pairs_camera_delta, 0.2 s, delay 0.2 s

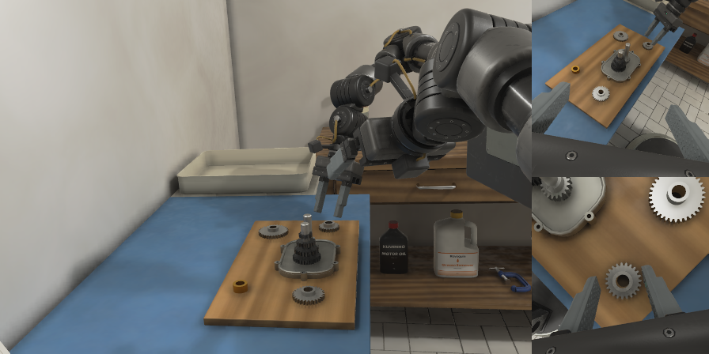R 146 77 1279, -24 97 -4, -71 -15 69, 48. L 152 -15 770, -22 33 92, 96 -8 26, 110. Camera 511, -8 -96 -28

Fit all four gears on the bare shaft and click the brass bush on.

R: position x=+2 y=+21 z=+6 grip=-11 | L: position x=+0 y=+0 z=+0
